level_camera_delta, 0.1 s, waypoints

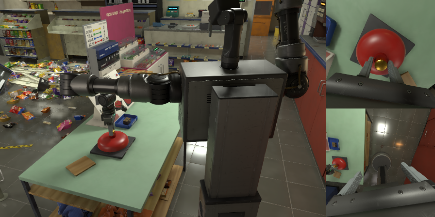R 296 230 1243, 0 100 0, 100 0 5, 110. L -308 739 1131, 0 100 0, 3 0 -100, 41. Base. Camera 1623, -1 47 88, 100 2 0

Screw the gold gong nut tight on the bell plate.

R500500500 L499500499500425500500 B500500500
